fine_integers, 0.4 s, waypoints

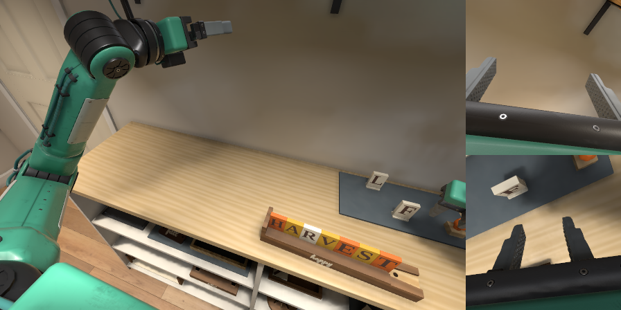R 589 -361 140, 31 -8 -95, -24 -97 0, 46. L 577 259 494, 93 -35 -7, -31 -90 32, 110. Base. Camera 134 30 595, 70 27 -66, 35 -94 0
58933,-36100,13951,30352,-3714,5049,4612,57727,25866,49368,20154,-299,17662,11000,0,0,0

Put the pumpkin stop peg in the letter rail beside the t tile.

61466,-38697,13938,28127,-10098,4529,4912,57718,25860,49378,20141,-302,17672,11000,-1,-1,-1
